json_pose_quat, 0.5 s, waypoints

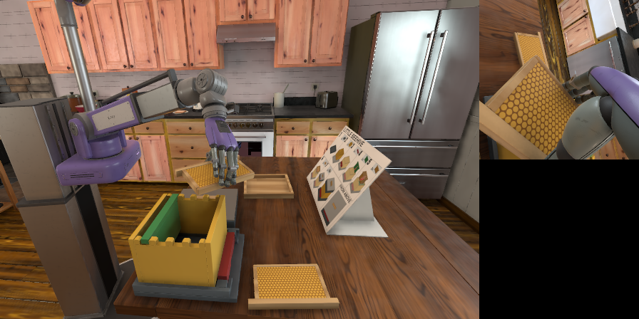R 545 -455 235, -29 1 -96, 47 -87 -15, 93, tips 15 -13 121, 22 108 117, 4 106 122, -13 105 119, -28 98 100. Base. Camera 549 -1034 494, 8 93 -37, 99 -10 -3
{"arm": {"position": [0.545, -0.455, 0.235], "rotation": [0.042, -0.956, -0.252, 0.142], "gripper": 0.093, "thumb": [0.015, -0.013, 0.121], "index": [0.022, 0.108, 0.117], "middle": [0.004, 0.106, 0.122], "ring": [-0.013, 0.105, 0.119], "little": [-0.028, 0.098, 0.100]}, "base": [0.000, 0.000, 0.000]}

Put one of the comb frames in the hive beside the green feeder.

{"arm": {"position": [0.495, -0.456, 0.220], "rotation": [0.031, -0.988, -0.062, 0.141], "gripper": 0.090, "thumb": [0.012, 0.001, 0.122], "index": [0.021, 0.093, 0.122], "middle": [0.004, 0.099, 0.123], "ring": [-0.012, 0.100, 0.121]}}
